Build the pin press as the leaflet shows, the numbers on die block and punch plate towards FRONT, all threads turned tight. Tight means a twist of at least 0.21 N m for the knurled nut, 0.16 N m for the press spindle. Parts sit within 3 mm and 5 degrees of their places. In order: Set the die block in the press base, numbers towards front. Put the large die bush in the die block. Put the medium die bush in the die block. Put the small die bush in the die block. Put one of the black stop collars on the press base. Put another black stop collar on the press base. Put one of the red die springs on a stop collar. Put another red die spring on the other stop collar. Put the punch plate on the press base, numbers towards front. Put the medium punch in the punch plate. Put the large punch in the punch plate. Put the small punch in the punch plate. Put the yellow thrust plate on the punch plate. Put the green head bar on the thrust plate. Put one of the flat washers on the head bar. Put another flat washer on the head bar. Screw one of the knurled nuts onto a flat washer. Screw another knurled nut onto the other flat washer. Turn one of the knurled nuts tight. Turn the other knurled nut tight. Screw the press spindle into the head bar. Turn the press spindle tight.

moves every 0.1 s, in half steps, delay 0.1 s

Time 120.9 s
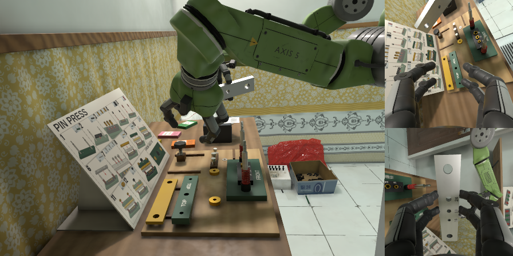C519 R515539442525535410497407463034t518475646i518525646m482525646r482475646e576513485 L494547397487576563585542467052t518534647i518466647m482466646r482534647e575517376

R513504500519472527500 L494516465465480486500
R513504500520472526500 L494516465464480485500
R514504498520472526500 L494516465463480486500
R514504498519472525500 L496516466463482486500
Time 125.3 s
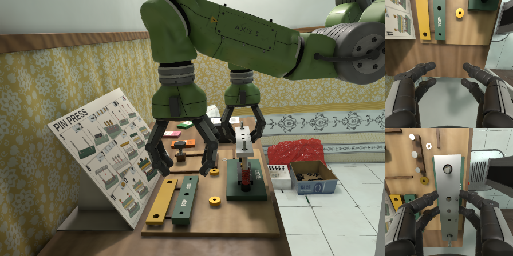C519 R527572443499600499599501488034t518475646i518525646m482525646r482475646e598518475 L490558374500600500599500488052t518534647i518466647m482466646r482534647e565515379

hold
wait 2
R503510500
R503524500
R502534501
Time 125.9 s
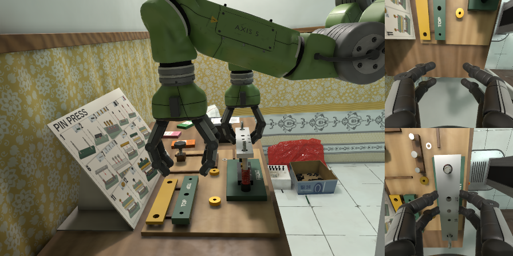C519 R527573443499600499599501488034t518475646i518525646m482525646r482475646e598518475 L490558374500600500599500488052t518534647i518466647m482466646r482534647e565515379

R502536501
R502530501
R502516501t500516495i500478493m500478493r500523492
R504506501t500505498i500492498m500492498r500508498
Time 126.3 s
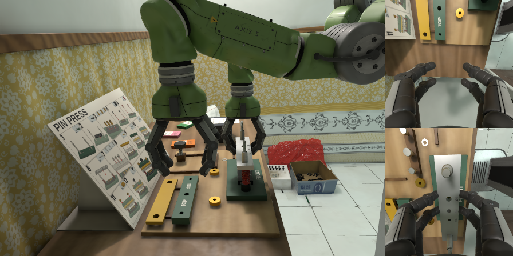C519 R527581443499600499599501488034t518475646i518525646m482525646r482475646e598520475 L490558374500600500599500488052t518534647i518466647m482466646r482534647e565515379

R504500501t500499500i500501500m500501500r500499500
Rt500499500i500501500r500499500
Rt500499500i500502500m500502500r500499500
Rt500498500i500502500m500502500r500499500
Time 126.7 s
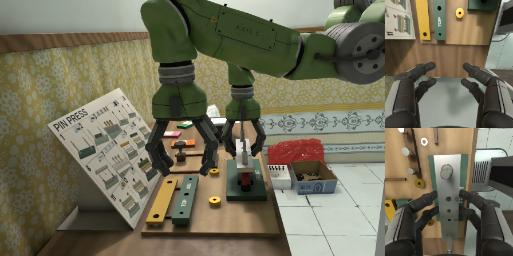C519 R527582443499600499599501488039t518473646i518527646m482527646r482473646e598521476 L490558374500600500599500488052t518534647i518466647m482466646r482534647e565515379

Rt500495500i500505500m500505500r500495500
Rt500495500i500505500m500505500r500494500
L502498501
Rr500498500
hold
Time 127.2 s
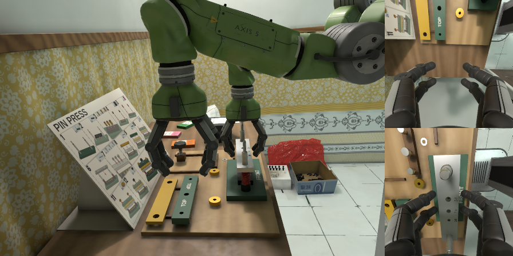C519 R528582443499600499599501488049t518467646i518532646m482532646r482467646e598521476 L490557374500600500599500488052t518534647i518466647m482466646r482534647e565515379

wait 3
R502484501
R498466503502500501500
R479458511504500501500
R460460522507500498500t500502500i500498500m500498500r500502500
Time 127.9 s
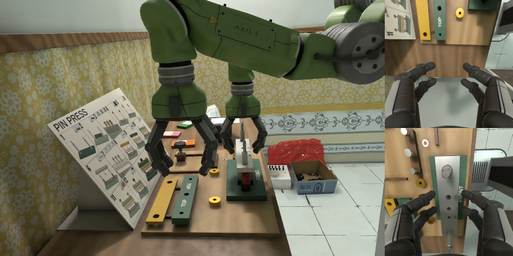C519 R527578443498600499599501488049t518467646i518532646m482532646r482467646e598520476 L490558374500600500599500488052t518534647i518466647m482466646r482534647e565515379

R439480534511502496500t500508500i500492500m500492500r500508500
R424500543515500497500t500511500i500489500m500489500r500511500
R427514552518500499500t500503499i500495499m500495499r500505499
R440522558521500499500t500512497i500482495m500482495r500518495
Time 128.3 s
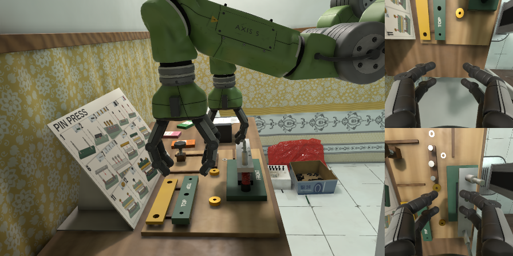C519 R515574450501600507599500488037t518474646i518527646m482526646r482473646e586517472 L490557374500600500599500488052t518534647i518466647m482466646r482534647e565515379

R470532558524500498500t500503500i500497500m500497500r500503500
R496538550523500500500t500505499i500493499m500493499r500507499
R509538535516500499500t500513496i500482494m500482494r500518494
R507534518507500501500t500498502i500504502m500504502r500497502
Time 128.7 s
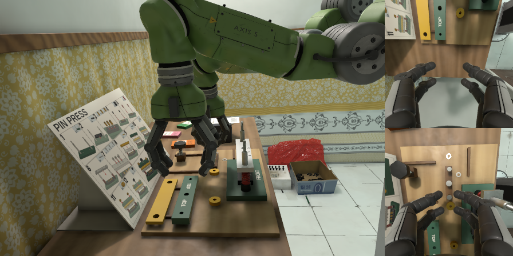C519 R506581462503597522599499487021t518481645i518517645m482517645r482482645e579518471 L490558374500600500599500488052t518534647i518466647m482466646r482534647e565515379

R505522506t500495502
R503506502502500501500
Ri500506501
Rm500502500
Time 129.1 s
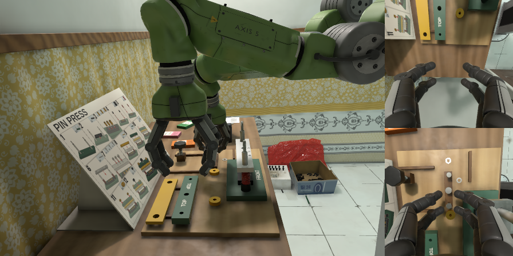C519 R507585464504597526599500487024t518480646i518519646m482519646r482481646e579519471 L490557374500600500599500488052t518534647i518466647m482466646r482534647e565515379

R503502500
R503516500
R503528500
R500530500
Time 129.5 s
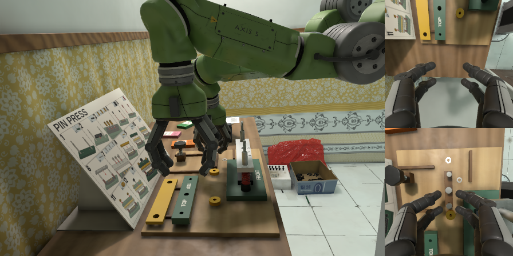C519 R507587464503597526599500487026t518479646i518521646m482521646r482479647e579519471 L490557374500600500599500488052t518534647i518466647m482466646r482534647e565515379

R500526500
R502516501
hold
hold
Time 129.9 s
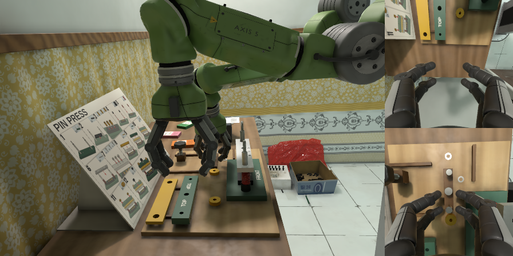C519 R507593464504596526599500487026t518479646i518521646m482521646r482479647e578521470 L490558374500600500599500488052t518534647i518466647m482466646r482534647e565515379

Rt500502500i500498500m500498500r500503500
Rt500504500i500496500m500495500r500505500
Ri500496500r500505500
Rt500504500i500495500m500495500r500505500
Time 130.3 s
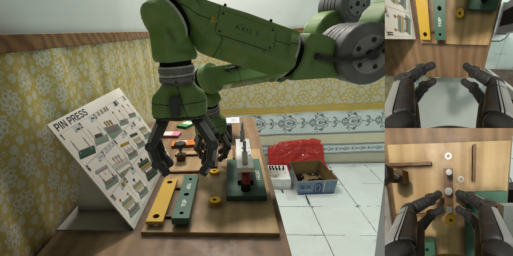C519 R507593464503597526599500487023t518481646i518520646m482520646r482481647e578521470 L490557374500600500599500488052t518534647i518466647m482466646r482534647e565515379

Rt500504500i500495500m500495500r500504500
Rt500504500
Rt500502499i500496498m500496498r500505498
Rt500506497i500489495m500488495r500513494
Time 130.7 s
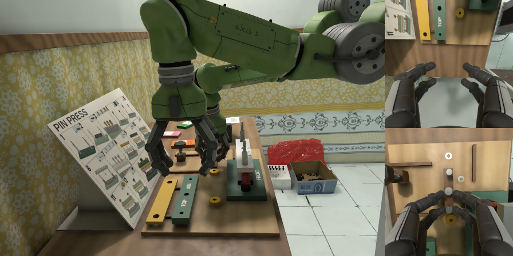C519 R507593464503597526599500487013t518486646i518514646m482515647r482485647e578521470 L490558374500600500599500488052t518534647i518466647m482466646r482534647e565515379

Rt500511495i500483492m500481491r500520490
Ri500485493m500481491r500520490
Rt500507497m500480491r500520491
Rt500499500i500499500m500489496r500512496
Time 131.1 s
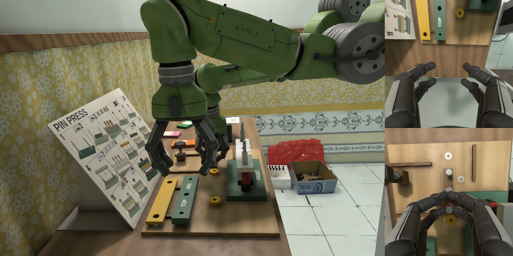C519 R507593464503597526599500487000t518492643i518504642m482513646r482488645e578521470 L490558374500600500599500488052t518534647i518466647m482466646r482534647e565515379

Rt500494502i500508503m500497499r500503499
Rt500494502
Rt500498501i500504502m500494498r500507498
Rt500506498i500493497m500486494r500515494
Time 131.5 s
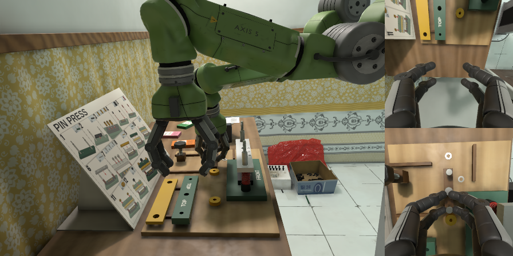C519 R507593464503597526599500487004t518488645i518508643m482514646r482487646e578521470 L490558374500600500599500488052t518534647i518466647m482466646r482534647e565515379

Rt500513494i500483492m500478489r500523489
Ri500483491m500476488r500523488
Rt500507497i500490495m500478490r500521490
Rt500499500i500499500m500487495r500512495
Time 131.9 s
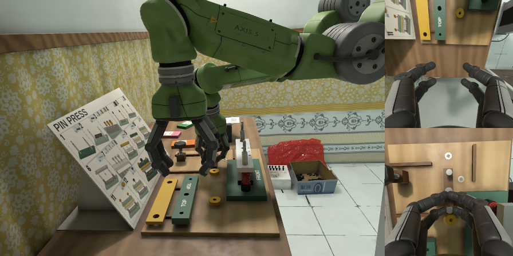C519 R507593464503597526599500487000t518492643i518504642m482513645r482488646e578521470 L490558374500600500599500488052t518534647i518466647m482466646r482534647e565515379

Rt500493502i500509503m500497499r500503499
Rt500493502i500509503
Rt500497501i500505502m500494498r500506498
R503488500t500506498i500492497m500485494r500515494
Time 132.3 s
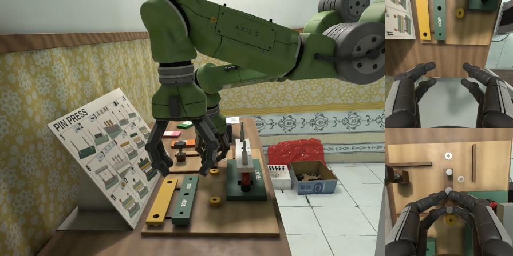C519 R507593464503597526599500487006t518487645i518509644m482514646r482487646e578521470 L490558374500600500599500488052t518534647i518466647m482466646r482534647e565515379

R503474500t500515493i500480490m500475487r500525487
R502464501t500517492i500477487m500471484r500529484
R503456502t500509495i500487493m500475487r500525487
R504436498t500502499i500497499m500484494r500516493
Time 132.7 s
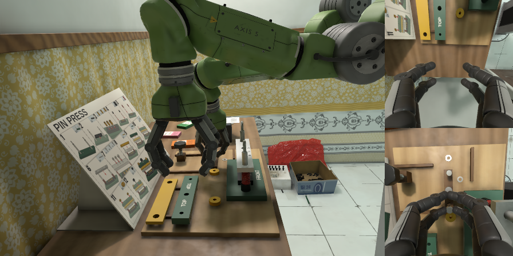C519 R507588464503597526599500487000t518492643i518503641m482513645r482488646e579520471 L490558374500600500599500488052t518534647i518466647m482466646r482534647e565515379

R509418495500500503500t500495502i500507503m500494498r500506498
R524420478502500507500t500492503i500510504m500497500r500503500
R542432462503500512500t500494502r500503499
R559456450504500518500t500502499i500498499m500489496r500511495
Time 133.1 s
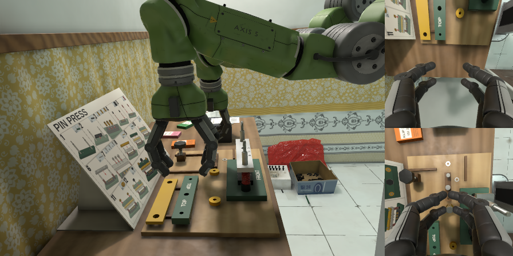C519 R509573462500597526599504488004t518488644i518508644m482514646r482487646e582516471 L490558374500600500599500488052t518534647i518466647m482466646r482534647e565515379

R569482440504500521500t500511495i500486493m500480490r500520490
R572500437504500521500t500516492i500478488m500472485r500527485
R568508439503500520500t500512495i500483491m500473486r500526486
R551512454501500516500t500504499i500494498m500481492r500518492
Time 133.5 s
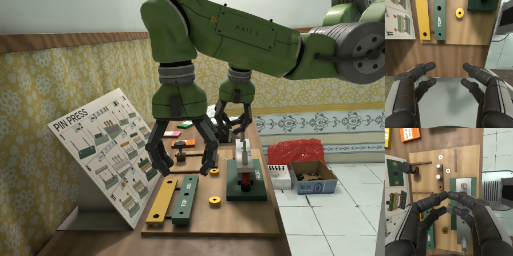C519 R522567449485594529597520488000t518492642i518504641m482513646r482488646e596517473 L490557374500600500599500488052t518534647i518466647m482466646r482534647e565515379

R533514470500500510500t500497502i500504502m500491497r500509497
R517512485t500492503i500510504m500497499r500503499
R508508496500500500500m500497499r500503499
R503504500t500500499i500499500m500490496r500510496
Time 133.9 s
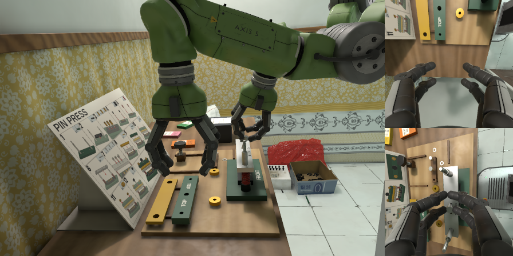C519 R530569442476593530595528488001t518489644i518507643m482514646r482488646e601518475 L490558374500600500599500488052t518534647i518466647m482466646r482534647e565515379

Rt500510496i500487494m500481492r500519492
Rt500516492i500478488m500473486r500527485
Rt500513494i500482490m500473486r500527485
Rt500506497i500490495m500477489r500522489
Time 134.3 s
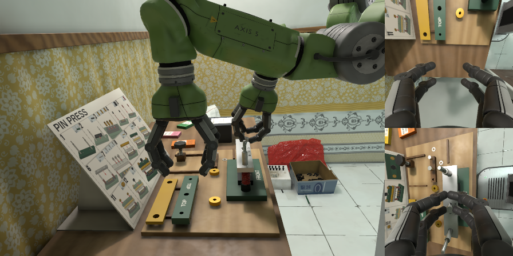C519 R530570442477593530595528488000t518492643i518504641m482513646r482489646e601518475 L490558374500600500599500488052t518534647i518466647m482466646r482534647e565515379

R502502501t500499501i500500501m500487495r500512495
R502506501499500502500t500492503i500510504m500497499r500502499
R503506500
R503504500t500496501i500505502m500494498r500506498
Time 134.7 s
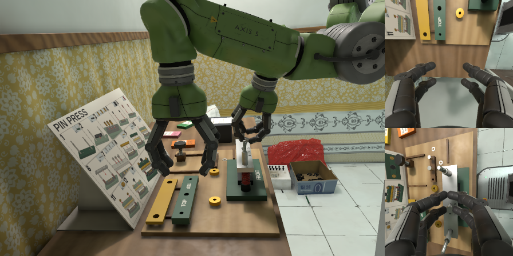C519 R530571442477593529595528488000t518490644i518505643m482514646r482488646e601518475 L490558374500600500599500488052t518534647i518466647m482466646r482534647e565515379

R504502501t500506498i500492497m500485494r500515494
Rt500515494i500480490m500475488r500525488
R504500501t500517492i500477487m500470484r500529484
R504500501t500511495i500486492m500473486r500526486
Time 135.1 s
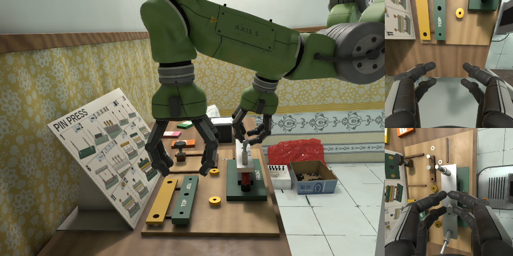C519 R530571442476593529595528488000t518491643i518504642m482513646r482488646e602519475 L490558374500600500599500488052t518534647i518466647m482466646r482534647e565515379

R500500500499500489500t500504498i500494497m500481491r500519491
R493500502498500476500t500497500i500504501m500491496r500509496e466496476 Le500498500
R488500503496500469500t500492502i500511504m500498499r500502499
R485500503496500469500m500497499r500503499
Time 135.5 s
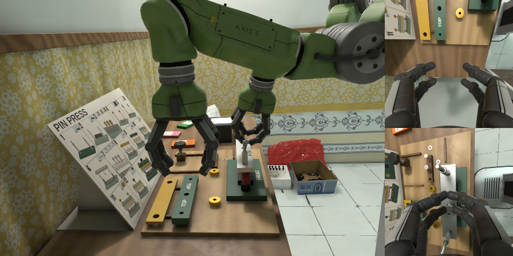C519 R530572442484594529597520488000t518491643i518504642m482513646r482488646e599518473 L490557374500600500599500488052t518534647i518466647m482466646r482534647e565514379

R486500502497500475500t500497501i500504502m500494498r500506498
R492500501498500483500t500508497i500488495m500482492r500517492
R498500503499500492500t500518492i500475486m500471484r500529484
R500498503500500497500t500520490i500472483m500466480r500534480
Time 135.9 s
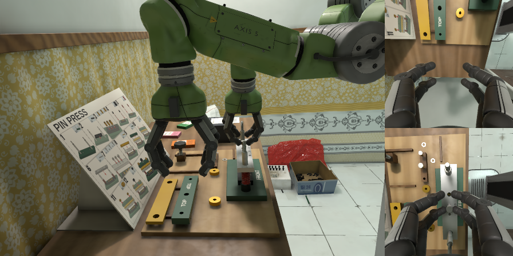C519 R527572442503596527599501488006t518487644i518510644m482514646r482488646e590515468 L490558374500600500599500488052t518534647i518466647m482466646r482534647e565514379

R502498501t500513494i500483490m500470483r500530483
Rt500505498i500492497m500479490r500521490
R502500501t500498500i500502501m500488495r500512495
R502508501t500491503i500511505m500498500r500502500
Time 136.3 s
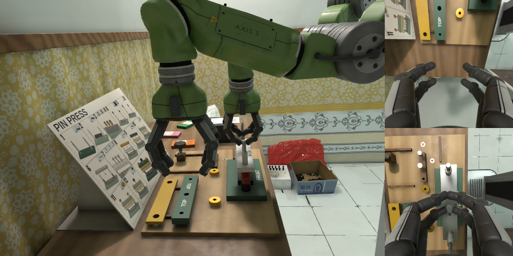C519 R527572442504596526599499488000t518492642i518503641m482513645r482489645e589515468 L490557374500600500599500488052t518534647i518466647m482466646r482534647e565514379

R502518501i500511504
R502520501t500497501i500505502m500494498r500506498
R504516501t500505498i500494497m500487495r500512495
Rt500504499i500495498m500491496r500508496
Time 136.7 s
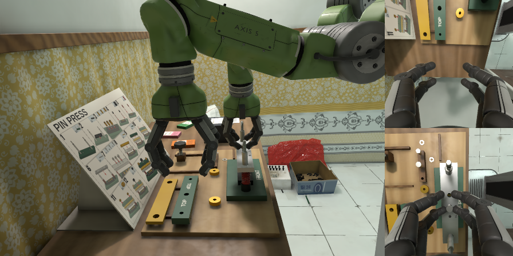C519 R527575442504596526599499488012t518485645i518512645m482514646r482488646e589516468 L490558374500600500599500488052t518534647i518466647m482466646r482534647e565514379

Rt500497501i500504501m500499499r500500499
R502500501t500491503i500512504m500506501r500493501
Ri500512504m500507501r500492501
Ri500508502m500507501r500492501
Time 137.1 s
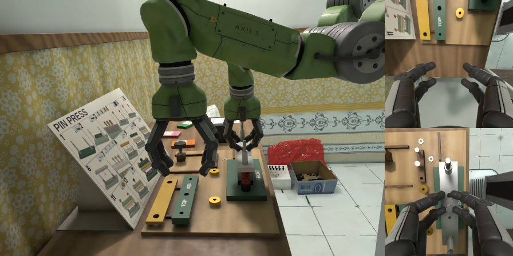C519 R527576442504596526599499488012t518484645i518513645m482515646r482486646e589516468 L490558374500600500599500488052t518534647i518466647m482466646r482534647e565514379

Ri500503500m500503500r500496500
Rr500499500
hold
hold
R500484503
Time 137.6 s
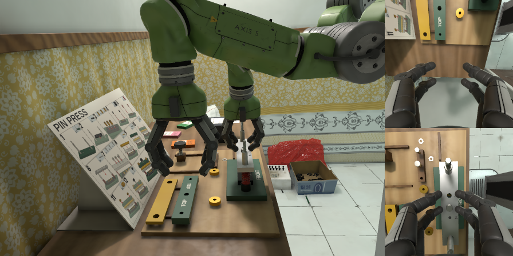C519 R527576442504596526599499488024t518480647i518520646m482520647r482480647e589516468 L490558374500600500599500488052t518534647i518466647m482466646r482534647e565514379

R494472508t500498500i500502500m500502500r500498500
R474476523501498498500
R455488539503496500500
R440504552504494501500
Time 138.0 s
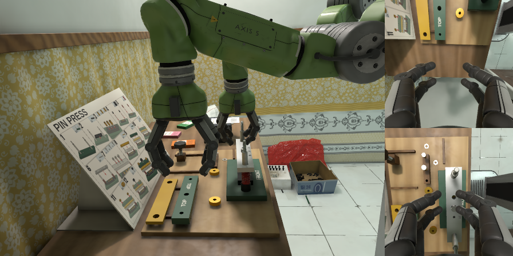C519 R523572445504596527599499489027t518478647i518521646m482522647r482478647e588515468 L490557374500600500599500488052t518534647i518466647m482466646r482534647e565514379

R434516560504492501500
R439524569504492501500
R451528576506492502500
R476534577508490503500
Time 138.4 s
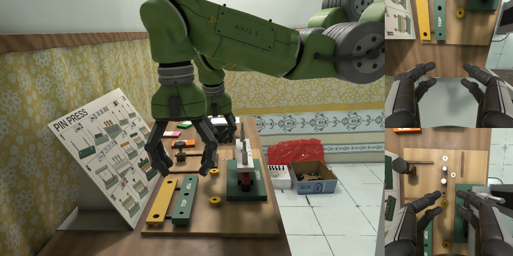C519 R509576459503595530600498494028t518478647i518522646m482522647r482478647e580517468 L490558374500600500599500488052t518534647i518466647m482466646r482534647e565514379

R498536574508490503500
R510534559505492504500
R509528535503494502500
R506516515
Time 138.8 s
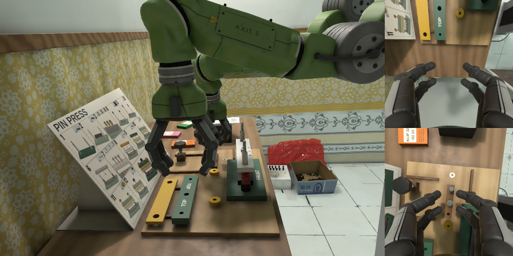C519 R508584473501594534600500500028t518478647i518522646m482522647r482478647e581521472 L490557374500600500599500488052t518534647i518466647m482466646r482534647e565514379

R502504504
hold
hold
R503514500
